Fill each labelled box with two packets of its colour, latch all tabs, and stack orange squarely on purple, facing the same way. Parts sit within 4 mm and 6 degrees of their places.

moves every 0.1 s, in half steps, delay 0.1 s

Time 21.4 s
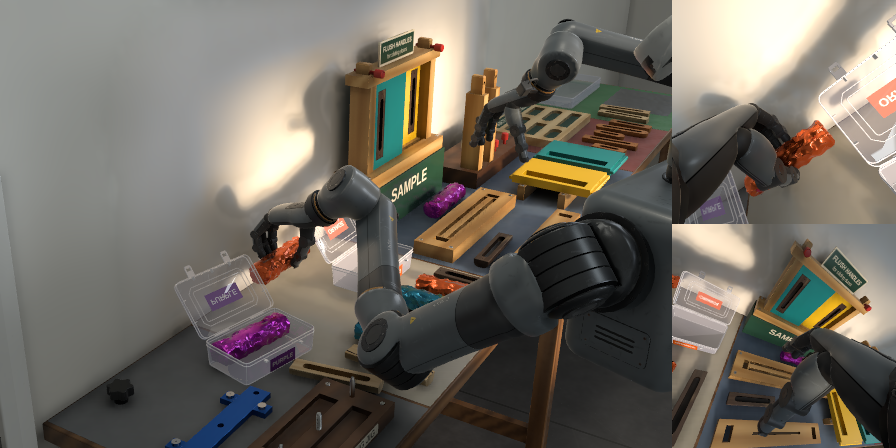C524 R584645671500600501437499578096t517487622i529606623m506607625r482607621e685608638 L480684629479597513584524452038t517482624i526427625m506427624r485428621e525673527

R584534540498504501500 L587476459497500500500
R584536540498504501500 L594484473496502501500
R585536542500506500500 L591492513495502504500
R584534540 L583498553494502505500
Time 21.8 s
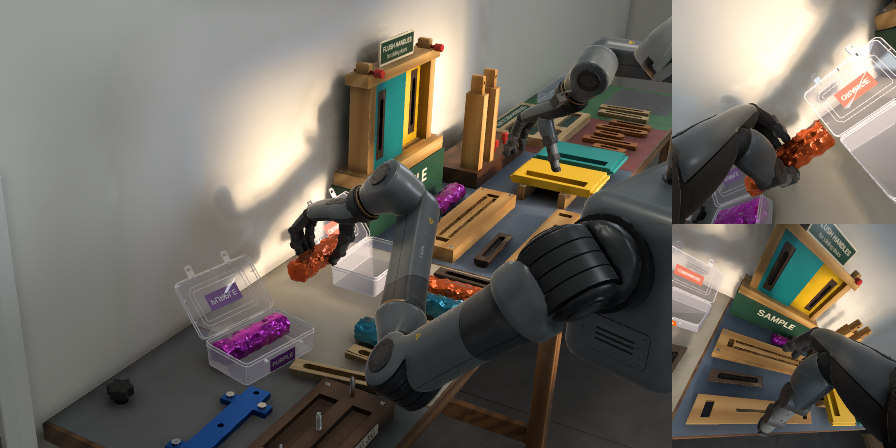C524 R600652678499600500439499579096t517487622i529606623m506607625r482607621e698602627 L496679622479597512584524451038t516482624i526427625m506427624r485428621e528678522

R569528534500504500500 L572502579494502505500
R552522527 L562504589492502506500e514456577
R527512513 L556504590492502506500e496434577
R510504503 L550504585495502506500e501434573
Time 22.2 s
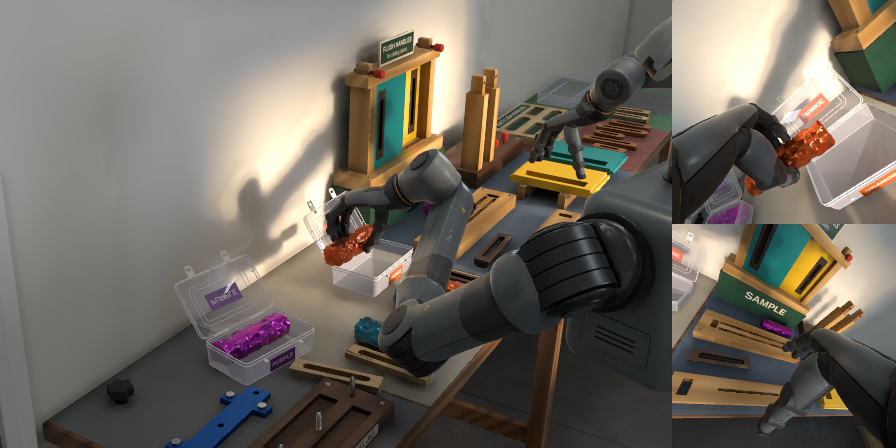C524 R616658686499600501441499581096t517487622i529606623m506607625r482607621e703596618 L513680639475596507582525448038t516482624i526427625m506427624r485428621e533674537

L542504571496502505500e520452562
L533502555497502502500e527468547
R499498498 L520500530
hold
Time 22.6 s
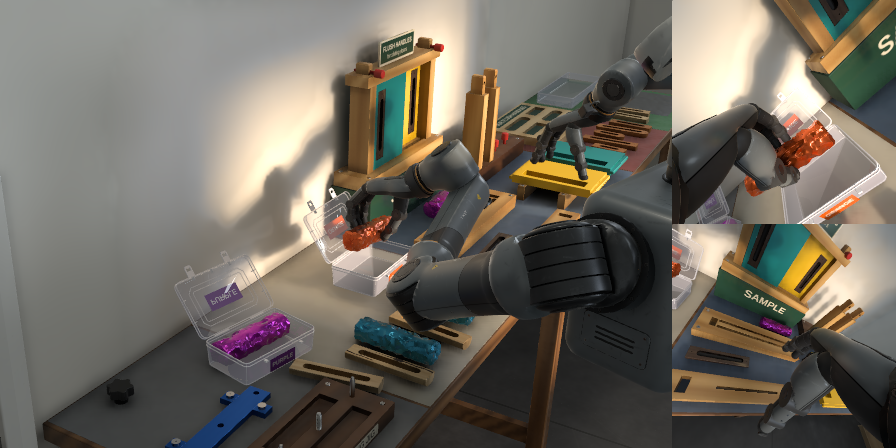C524 R616659686499600500441499581096t517487622i529606623m506607625r482607621e703596618 L522680653472596503581526447038t516482624i526427625m506427624r485428621e536662550

hold
hold
R500500500
hold
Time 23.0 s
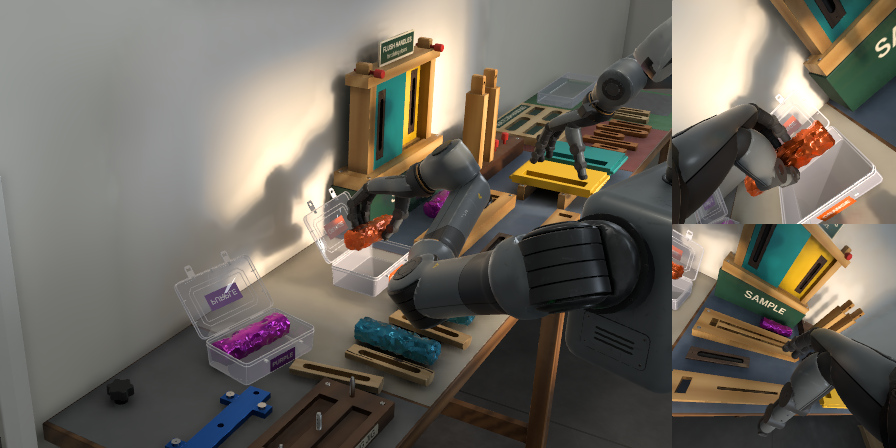C524 R616658686499600501441499581096t517487622i529606623m506607625r482607621e703596618 L522680653472596504581526447038t516482624i526427625m506427624r485428621e537662551

L497512502
L492534506502500499500
L493548507
L496546505
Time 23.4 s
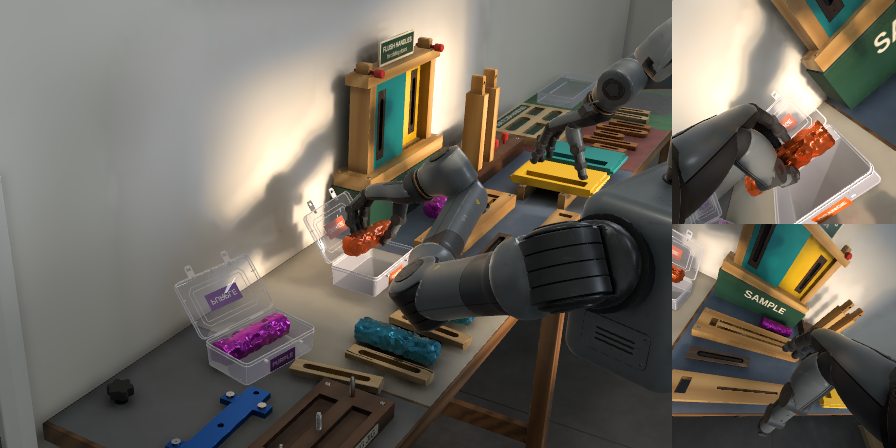C524 R616658686499600501441499581096t517487622i529606623m506607625r482607621e703596618 L521685654472596504581526447038t516482624i526427625m506427624r485428621e537663551

L501534504
L505516506
L505510506508500497500
L500514500517500490500
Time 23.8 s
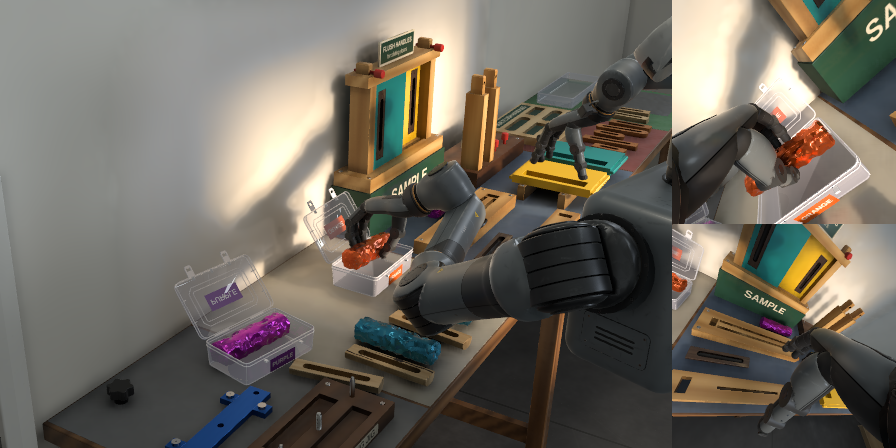C524 R616658686499600501441499581096t517487622i529606623m506607625r482607621e703596618 L522691655473596505581526447038t516482624i526427625m506427624r485428621e539665551

L496522495519500489500
L496526495
L500522497503500498500
L502512499
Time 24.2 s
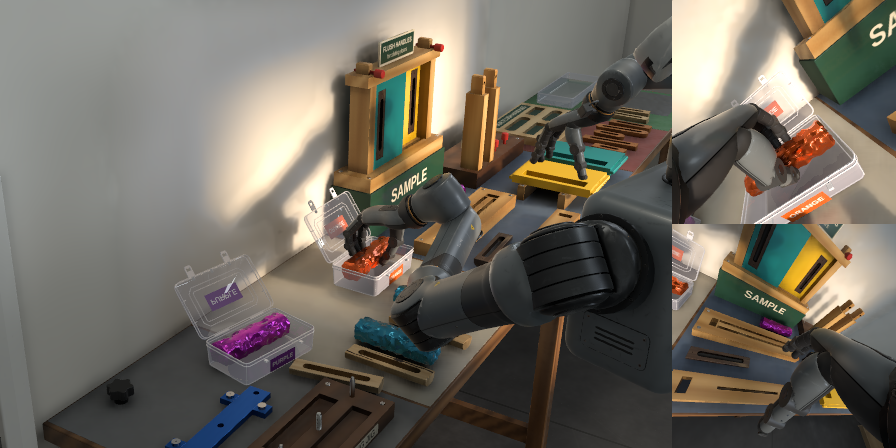C524 R616658686499600501441499581096t517487622i529606623m506607625r482607621e703596618 L521696655478597514582526450038t516482624i526427625m506427624r485428621e538669547

hold
hold
hold
Rt500505501i499495501m500494500r500495500 Lt500494499i500503500m500501500r500501500
